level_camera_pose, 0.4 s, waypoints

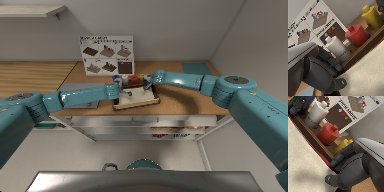R 20 511 490, -5 99 12, -39 -13 91, 21, tips 15 29 125, 21 65 126, 4 65 125. L -160 509 463, -3 96 29, 12 29 -95, 19, tips 15 -30 124, 21 -64 125, 4 -64 125. Base. Head 0 52. Camera 1358, 0 79 62, 100 0 0
R505628373495599512461487591021t500500500i500500500m500500500 L460627366497596529512529405019t500500500i500500500m500500500 B500500500 E500500

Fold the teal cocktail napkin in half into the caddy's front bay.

R505619373496600508461491592021m500500501 L460619365497597522512522403019 E499500
